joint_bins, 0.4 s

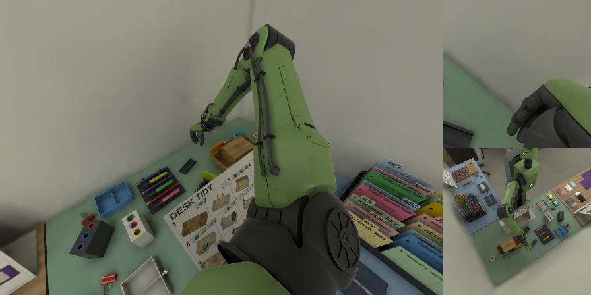R joints -53 134 98 -8 134, 548 -393 138, 0 0 -100, 100 0 0, 18, tips 15 31 124, 24 64 125, 7 63 125, -10 40 66. Torso joints 683. Base. Head -49 46. Camera 104 -61 660, 46 -52 -72, -75 -66 0

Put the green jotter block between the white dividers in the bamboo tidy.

128 128 128 142 103 60 128 125 128 128 131 128 128 131 128 128 128 128 128 128 128 128 128 128
